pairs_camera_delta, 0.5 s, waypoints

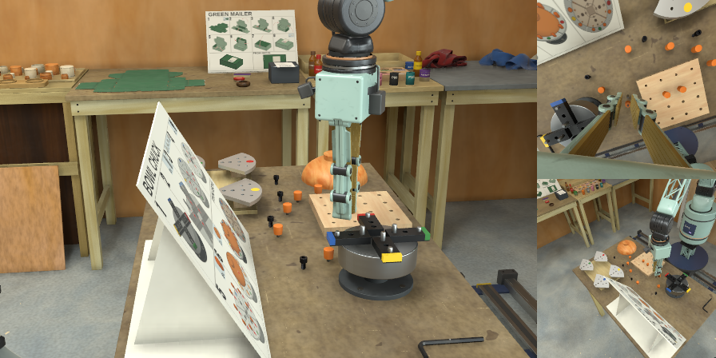R 137 43 1135, 1 94 33, 38 -31 87, 22. Base. Camera 507, -1 -94 -34

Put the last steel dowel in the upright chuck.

position x=+0 y=+40 z=+20 rotation rx=+0.4 ry=-5.7 rz=-1.8 | base forward=+0 left=+0 turn_left=+0.0
